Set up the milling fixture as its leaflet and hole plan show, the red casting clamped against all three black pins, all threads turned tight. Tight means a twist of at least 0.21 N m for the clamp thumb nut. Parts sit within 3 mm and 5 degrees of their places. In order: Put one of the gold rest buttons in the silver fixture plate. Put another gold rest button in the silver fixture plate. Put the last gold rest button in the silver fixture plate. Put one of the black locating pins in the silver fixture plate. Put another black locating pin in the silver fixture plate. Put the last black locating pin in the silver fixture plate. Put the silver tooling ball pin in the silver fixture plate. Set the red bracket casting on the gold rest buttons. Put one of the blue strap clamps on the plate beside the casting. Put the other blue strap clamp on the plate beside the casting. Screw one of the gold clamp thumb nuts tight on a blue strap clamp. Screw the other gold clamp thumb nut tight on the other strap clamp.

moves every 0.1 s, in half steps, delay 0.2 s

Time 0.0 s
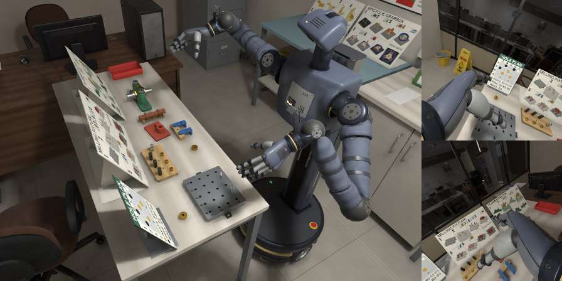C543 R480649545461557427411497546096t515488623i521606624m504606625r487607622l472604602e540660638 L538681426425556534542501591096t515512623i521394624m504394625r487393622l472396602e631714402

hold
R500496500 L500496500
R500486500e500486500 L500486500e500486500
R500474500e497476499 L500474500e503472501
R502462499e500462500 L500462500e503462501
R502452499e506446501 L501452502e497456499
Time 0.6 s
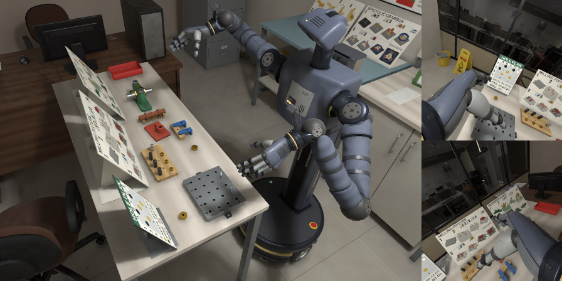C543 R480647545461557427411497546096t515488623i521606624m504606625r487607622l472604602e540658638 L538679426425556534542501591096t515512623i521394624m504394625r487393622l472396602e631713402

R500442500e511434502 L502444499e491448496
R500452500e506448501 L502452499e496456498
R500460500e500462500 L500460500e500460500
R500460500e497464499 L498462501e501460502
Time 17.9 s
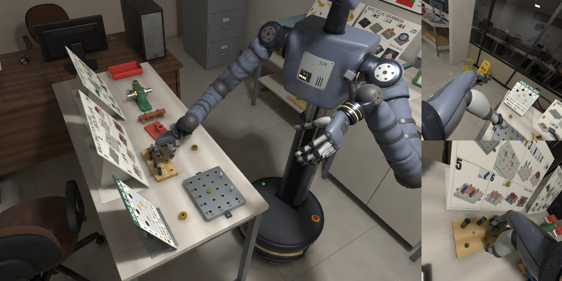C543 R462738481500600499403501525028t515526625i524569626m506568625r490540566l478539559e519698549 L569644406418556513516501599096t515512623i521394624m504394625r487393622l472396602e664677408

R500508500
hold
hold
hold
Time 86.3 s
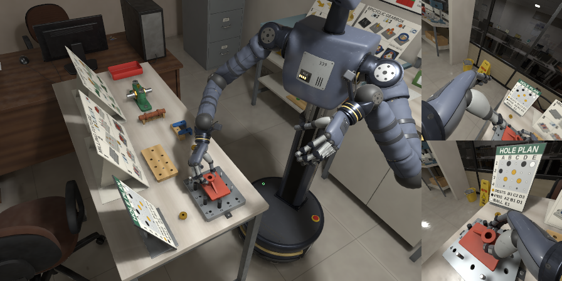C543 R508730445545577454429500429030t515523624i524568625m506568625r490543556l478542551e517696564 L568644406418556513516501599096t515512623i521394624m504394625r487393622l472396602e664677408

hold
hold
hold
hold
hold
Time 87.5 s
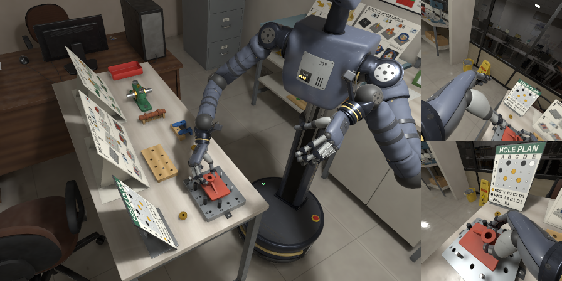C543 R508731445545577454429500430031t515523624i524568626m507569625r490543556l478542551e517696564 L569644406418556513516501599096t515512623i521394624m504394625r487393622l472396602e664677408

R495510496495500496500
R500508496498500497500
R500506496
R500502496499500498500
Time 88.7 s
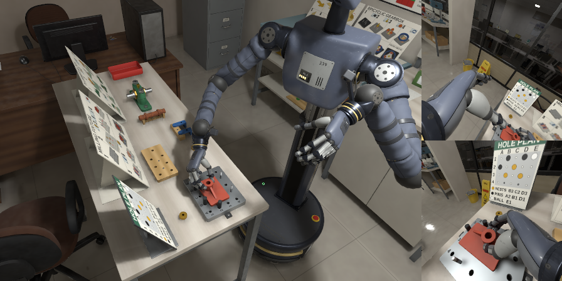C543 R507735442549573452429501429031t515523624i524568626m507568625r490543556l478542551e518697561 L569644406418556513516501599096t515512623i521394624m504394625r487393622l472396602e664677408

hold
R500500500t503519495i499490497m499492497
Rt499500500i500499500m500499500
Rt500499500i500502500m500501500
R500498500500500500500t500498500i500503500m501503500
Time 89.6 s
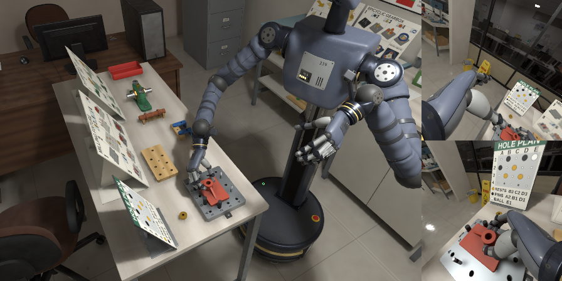C543 R507734441549573452429501429039t515518625i524572626m507572625r490543556l478542551e518697561 L569644406418556513516501599096t515512623i521394624m504394625r487393622l472396602e664677408

Rt500497500i500505500r500499503l501498506
Rr500501505
R501488502l500499504
R501466502
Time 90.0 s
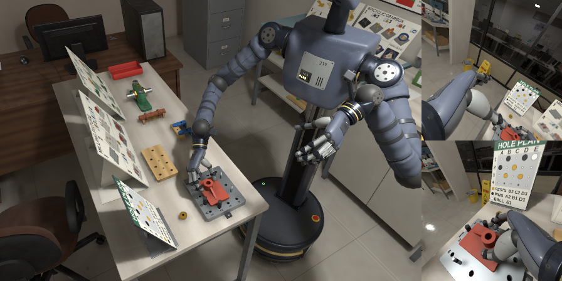C543 R507735441549573452429501429057t515510624i524583625m507582625r490541561l479539557e518697561 L569644406418556513516501599096t515512623i521394624m504394625r487393622l472396602e664677408

R500450500r500500502
R500450500
R500464500r500499501
Rr500499501
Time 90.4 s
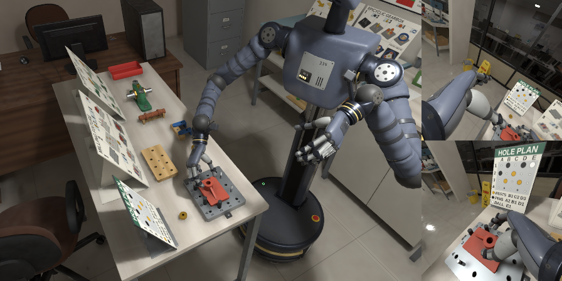C543 R507727442549573452429501429056t515511624i524583625m507582625r490541565l478539559e516695561 L569644406418556513516501599096t515512623i521394624m504394625r487393622l472396602e664677408

R500496500
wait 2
Ri499501500m500499500
Rt500495501i498507501m499490497
Rt500487501i495515501m498471480
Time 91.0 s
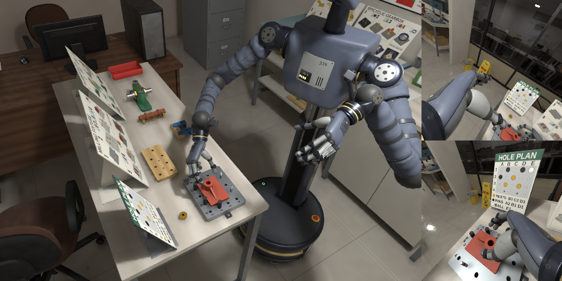C543 R507724442549573452429501429056t515511624i524583625m507582625r490540566l478539559e515694561 L569644406418556513516501599096t515512623i521394624m504394625r487393622l472396602e664677408

Rt499481499i494516499m499465462
Rt500483498i494515497m501474459
Rt500489498
hold
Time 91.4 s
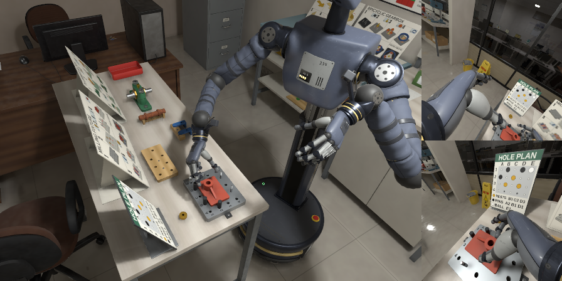C543 R507724442549573452429501429063t515495625i518599626m505548596r490540566l478539559e515694561 L569644406418556513516501599096t515512623i521394624m504394625r487393622l472396602e664677408

Rm500500494
Ri499500500
R497498507501496502500t500513502i499492502
R494498520503490505500t500517502i500488502m500500499
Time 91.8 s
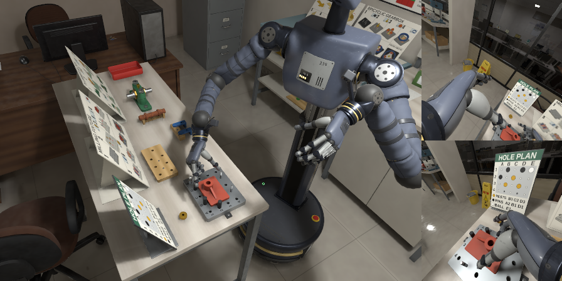C543 R507724442549573452429501429072t515488623i516606624m506543576r490540566l478539559e515694561 L569644406418556513516501599096t515512623i521394624m504394625r487393622l472396602e664677408

R488496541507482507500i500489501
R482494561509472511500t500510500i500489500
R475492580512464516500t500509500i500489500
R474492593513460520500t500510499i500488500
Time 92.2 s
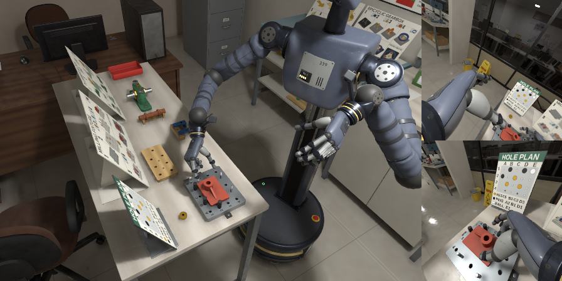C543 R505723448550577460437501423049t515504625i515593626m506543575r490540566l478539559e512691565 L569644406418556513516501599096t515512623i521394624m504394625r487393622l472396602e664677408

R474494600511456521500t500510500i500489500
R475496602510454522500t500509500i500489500
R475496602508454523500t500502500i500496500
R475498602506454525500t500514497i501485497m500500497r500500498l501501498
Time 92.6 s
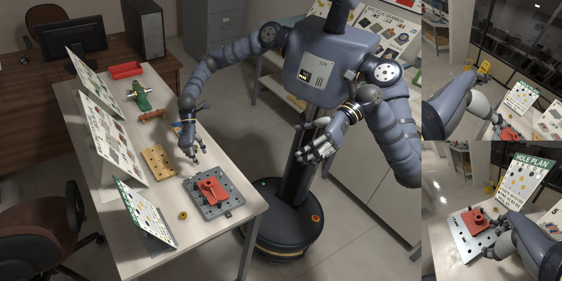C543 R499722469546587482463500407030t515516625i515579626m506543575r490540566l478539559e506680576 L569644406418556513517501599096t515512623i521394624m504394625r487393622l472396602e664677408

R474502604506454525500t500503500i500497500m500501500r499500500l501500500
R474504604503454524500t501511498i501488498m500500499r500500499l500500499
R476508603499454524500t500496501i499504501m500500502r500500501l500500501
R476510603497456525500m500500501
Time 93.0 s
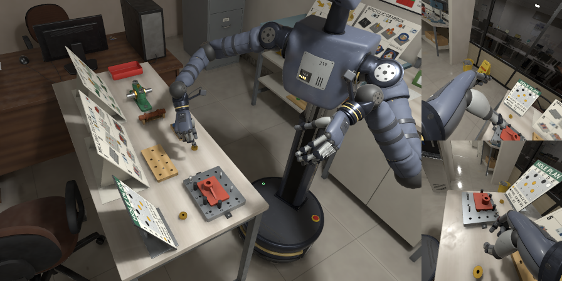C543 R492722492532595499496500400017t515524624i516569625m506544573r490540565l479539559e506670588 L569644406418556513517501599096t515512623i521394624m504394625r487393622l472396602e664677408

R476516603496456524500
R476522601495456522500
R478530592494460520500i500501500e509452532
R480538579493466519500e507466522
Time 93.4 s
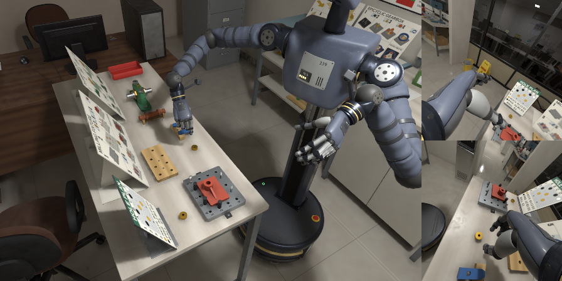C543 R486726515513599504529500404021t515522624i515571625m506544574r490540566l479539559e508659600 L569644406418556513517501599096t515512623i521394624m504394625r487393622l472396602e664677408

R486544559494474513500e505486511
R492546536497484507500
R496538517499492503500
R499526506
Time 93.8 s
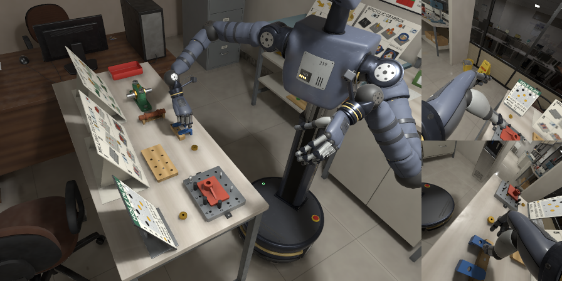C543 R482734530501600500550500413021t515521624i515572625m506544574r490540566l479539559e509652605 L569644406418556513516501599096t515512623i521394624m504394625r487393622l472396602e664677408

R500514500
hold
hold
hold
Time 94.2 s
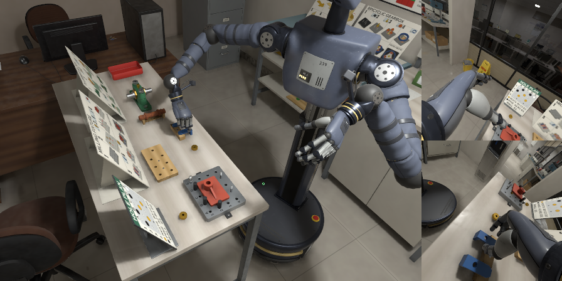C543 R481739532500600500552500415021t515521624i515572625m506544574r490540566l479539559e510656604 L569644406418556513516501599096t515512623i521394624m504394625r487393622l472396602e664677408

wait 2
R501510502498506501500
R501522502498510501500
R501524502
R502518499
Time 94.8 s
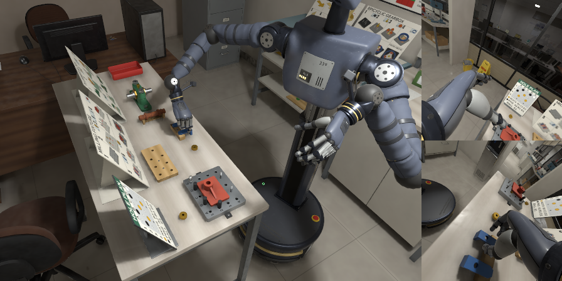C543 R481741532500600500550500413021t515521624i515572625m506544574r490540566l479539559e510656605 L569644406418556513516501599096t515512623i521394624m504394625r487393622l472396602e664677408

R500510500
R500504500
hold
hold
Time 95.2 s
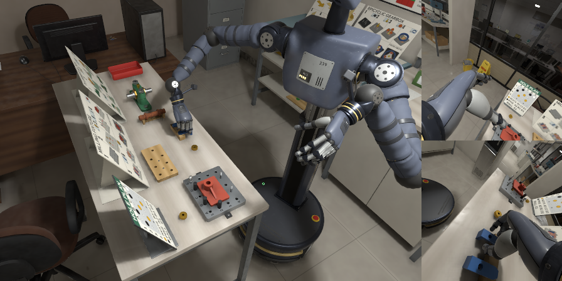C543 R481744532500600499548500412021t515521624i515572625m506544574r490540566l479539559e511658604 L569644406418556513516501599096t515512623i521394624m504394625r487393622l472396602e664677408

Rt500505500i500496500
hold
Rt500505500i500496500
Rt500505500i500495500
hold
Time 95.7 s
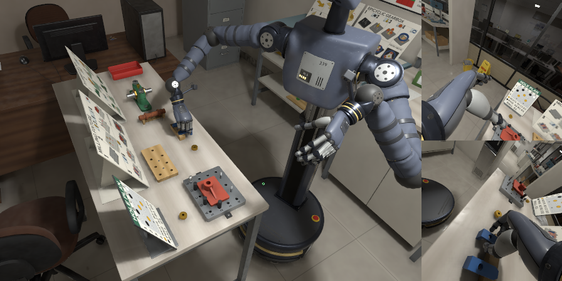C543 R481744532500600499548500412016t515525624i515569625m506544574r490540566l479539559e511658604 L569644406418556513516501599096t515512623i521394624m504394625r487393622l472396602e664677408

Rt500504500i500495500
Rt500504500i500495500
Rt499500500i500495500
Rt500506498i501493498m500500499
